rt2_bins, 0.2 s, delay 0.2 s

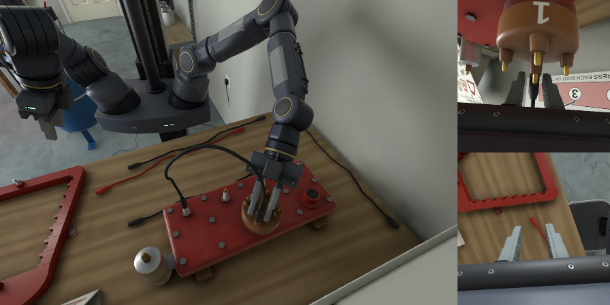R 458 -130 271, -1 -34 -94, -100 1 0, 34. L 674 317 177, 69 -41 -60, 51 86 0, 25. Base. Camera 884 230 628, -65 7 -76, 11 99 -1

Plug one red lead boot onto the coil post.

0 128 130 104 112 127 150 184 108 132 147 136 142 127 198 128 128 128
